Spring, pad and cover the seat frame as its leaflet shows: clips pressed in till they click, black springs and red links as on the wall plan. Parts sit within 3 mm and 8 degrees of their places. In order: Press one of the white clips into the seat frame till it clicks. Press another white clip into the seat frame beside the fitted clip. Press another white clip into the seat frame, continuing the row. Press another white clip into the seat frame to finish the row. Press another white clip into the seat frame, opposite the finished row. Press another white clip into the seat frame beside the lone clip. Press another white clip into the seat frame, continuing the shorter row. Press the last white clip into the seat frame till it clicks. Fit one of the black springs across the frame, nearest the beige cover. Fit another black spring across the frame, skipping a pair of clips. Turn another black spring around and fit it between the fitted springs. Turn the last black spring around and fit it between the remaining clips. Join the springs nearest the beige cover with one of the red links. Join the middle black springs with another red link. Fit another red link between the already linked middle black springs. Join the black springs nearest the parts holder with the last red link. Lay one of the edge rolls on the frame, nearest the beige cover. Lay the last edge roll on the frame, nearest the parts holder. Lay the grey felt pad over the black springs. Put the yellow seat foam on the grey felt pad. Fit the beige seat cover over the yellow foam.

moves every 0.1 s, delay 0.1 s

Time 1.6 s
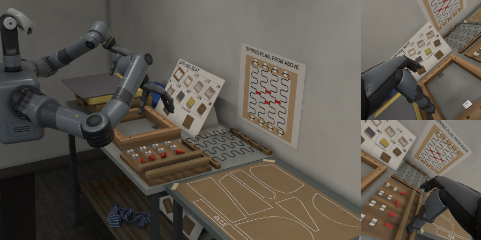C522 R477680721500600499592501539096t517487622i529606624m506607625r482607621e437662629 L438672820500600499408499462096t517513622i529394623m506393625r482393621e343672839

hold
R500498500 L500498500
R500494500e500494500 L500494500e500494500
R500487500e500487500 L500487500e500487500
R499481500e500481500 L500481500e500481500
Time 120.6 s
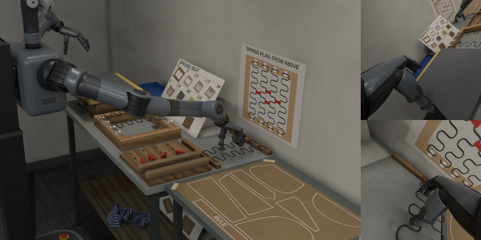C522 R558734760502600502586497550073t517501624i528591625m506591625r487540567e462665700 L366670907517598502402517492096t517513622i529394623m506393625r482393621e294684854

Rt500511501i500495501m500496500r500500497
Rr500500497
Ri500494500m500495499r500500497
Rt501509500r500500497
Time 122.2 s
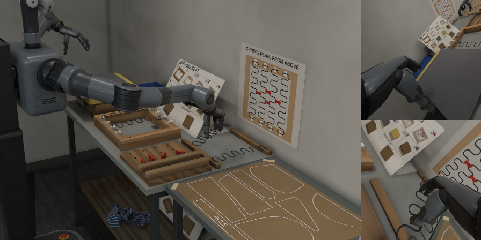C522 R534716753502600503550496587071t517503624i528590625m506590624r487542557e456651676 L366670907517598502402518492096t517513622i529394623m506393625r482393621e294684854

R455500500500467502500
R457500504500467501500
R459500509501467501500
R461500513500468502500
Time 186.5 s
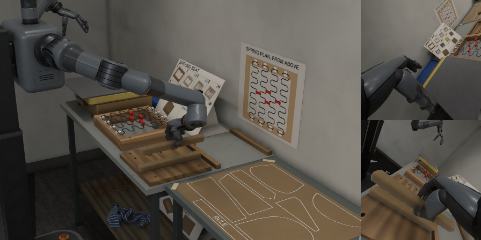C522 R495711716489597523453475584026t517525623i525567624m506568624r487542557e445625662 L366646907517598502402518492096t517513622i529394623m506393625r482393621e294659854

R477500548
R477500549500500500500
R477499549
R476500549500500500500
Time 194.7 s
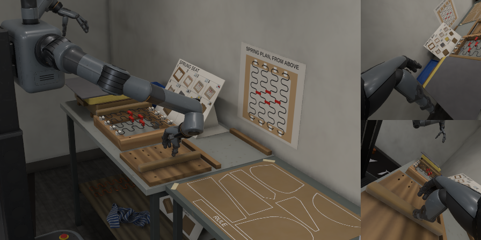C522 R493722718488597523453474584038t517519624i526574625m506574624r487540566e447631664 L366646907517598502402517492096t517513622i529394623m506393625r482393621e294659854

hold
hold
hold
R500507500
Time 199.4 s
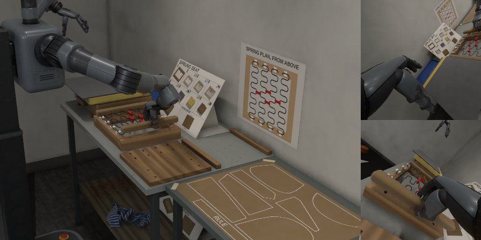C522 R469717779488597520451477584026t517525623i525567625m506568624r487542557e456636679 L366646907517598502402518492096t517513622i529394623m506393625r482393621e294659854

R500503501
hold
hold
R500502500500501499500
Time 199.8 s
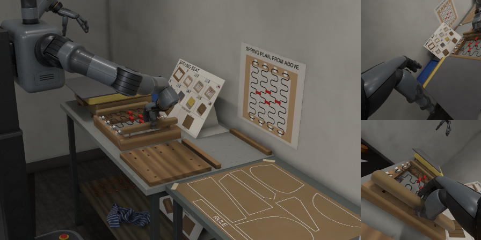C522 R469719780488597520451476584026t517525623i525567625m506568624r486542557e456638680 L366646907517598502402517492096t517513622i529394623m506393625r482393621e294659854

R501506500
R501507500
R500505500499500500500
R500504500
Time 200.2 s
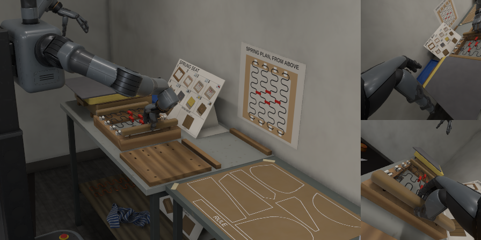C522 R469721780489597521452477585026t517525623i525567625m506568624r487542557e456639680 L366646907517598502402518492096t517513622i529394623m506393625r482393621e294659854

R500504500
hold
hold
hold
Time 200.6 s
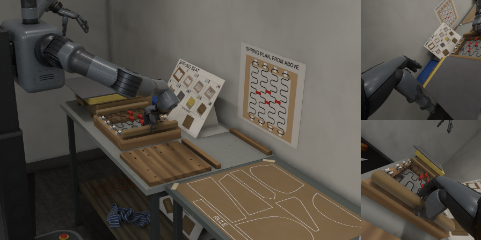C522 R469722780489597520452478585026t517525623i525567625m506568624r486542557e456639681 L366646907517598502402518492096t517513622i529394623m506393625r482393621e294659854

R500503500
R500506500
R500506500
R500504500
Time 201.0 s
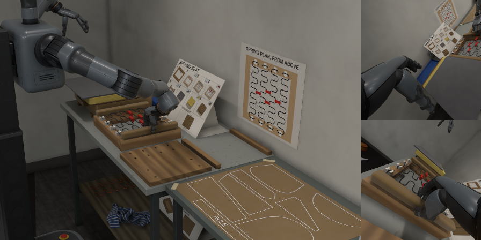C522 R469724780489597520452478585026t517525623i525567625m506568624r487542557e456640681 L366646907517598502402518492096t517513622i529394623m506393625r482393621e294659854

R500503500
hold
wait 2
R501501499t501509498i500495499m500496499
R501500498t499500500i500500501m500499500
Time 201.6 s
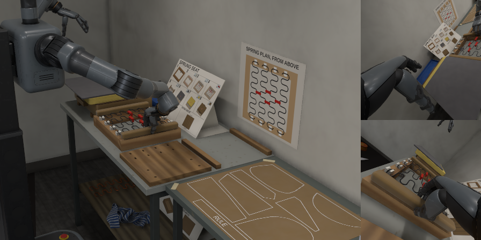C522 R469724780490597520452478585026t517525623i525567625m506568624r486542557e456641682 L366646907517598502402518492096t517513622i529394623m506393625r482393621e294659854

Rt500499500i500501500m500501500
R500500499t500498500i500501500m500502500
R500495499t500498500i500502500m500502500
R501489499i500502500m500502500
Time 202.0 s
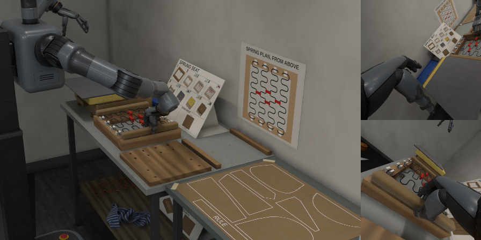C522 R469724780489597520452478585030t516523623i526569625m506570624r486542557e456641681 L366646907517598502402518492096t517513622i529394623m506393625r482393621e294659854

R501483500m500501500
R500481500
R500487499i500501500r500499503
Rr500499505
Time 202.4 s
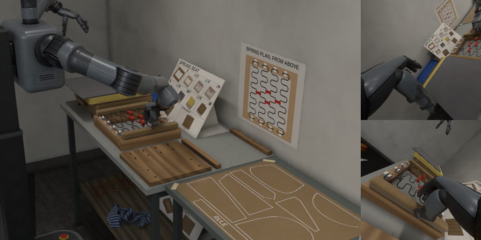C522 R469717780490597520452478585033t516522623i526571625m506571624r487542557e456637679 L366646907517598502402518492096t517513622i529394623m506393625r482393621e294659854

Rm500501500r500499505
Rr500499505
R499499501501501500500t501497500i500502499m500503500r500499505 Lt500498501i500502501m500503500r500503500
R495491508502501501500t501492500i501508499m500508500e502495501 L501501501500502498500t500496501i500504501m500505500r500505500
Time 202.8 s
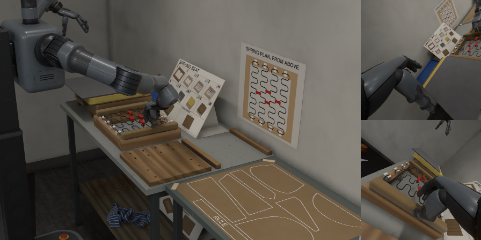C522 R469717780489597520452478585034t516522623i526572625m506572624r487541564e456637679 L366646907517598502402517492096t517513622i529394624m506393625r482393621e294659854

R491482516504501502500t500487500i501513500m500513500 L502502503501504497500m500505500r500505500
R486473523505502502500t500484500i502516500m500516500 L503503504502506496500t500496501i500504501m500504500r500504500
R482467529506502503500t500482500i502516500m500517500 L504503505502507495500t500494502i500503501m500501500
R480464532507502503500t500484500i501515500m500515500 L504503505502507494500t500498501i500502500m500501500
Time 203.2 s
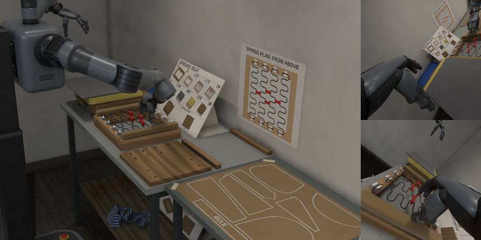C522 R465708787487596526455471584064t517507624i527587625m506588625r487540566e456635679 L368647909522597502403522499092t517508623i529399625m506399625r483399621e295660854

R479465533507502503500e505493507 L505504505502508493500m500501500
R478466534506502503500e507492512 L506505505503509493500
R477467536505502503500e508492514 L506505506503509493500
R476468536505502503500e508494516 L506505507503509493500
